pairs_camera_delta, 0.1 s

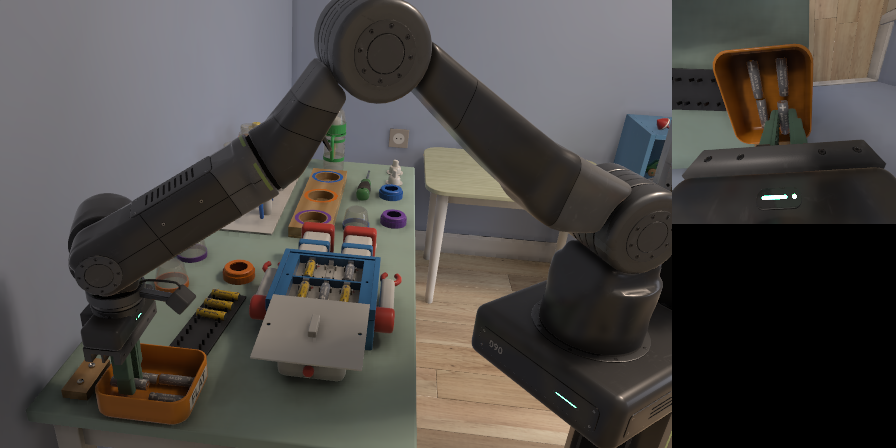R -276 209 784, -4 89 45, -11 44 -89, 13. Base. Camera 585, 4 -89 -45

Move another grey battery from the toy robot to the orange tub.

position x=-1 y=+14 z=+6 rotation rx=+0.0 ry=+0.0 rz=+0.2 grip=-13 | base forward=+0 left=+0 turn_left=+0.0
